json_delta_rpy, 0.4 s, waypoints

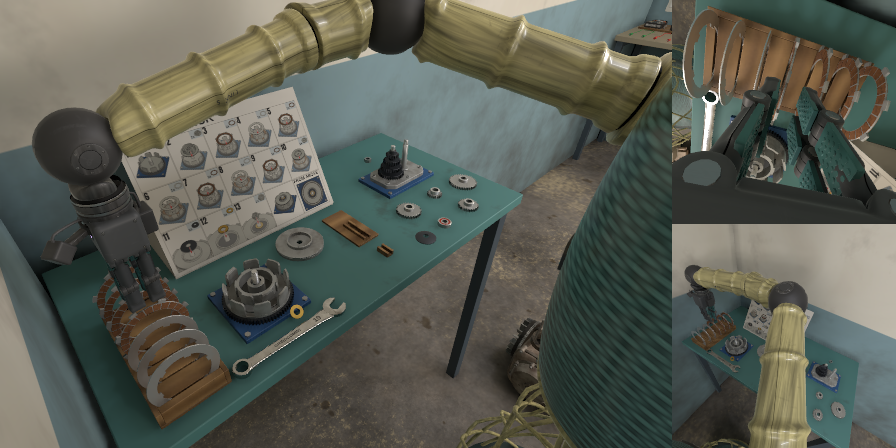R 672 377 157, 0 0 -100, 99 -16 0, 20. Base. Camera 179 522 597, 51 -62 -60, -78 -63 -1

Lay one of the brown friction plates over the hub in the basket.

{"arm": {"position": {"x": 1.0, "y": 2.1, "z": -0.2}, "rotation": {"roll": 0.2, "pitch": -0.1, "yaw": 0.0}}, "base": {"forward": 0.1, "left": 0.0, "turn_left": 0.0}}
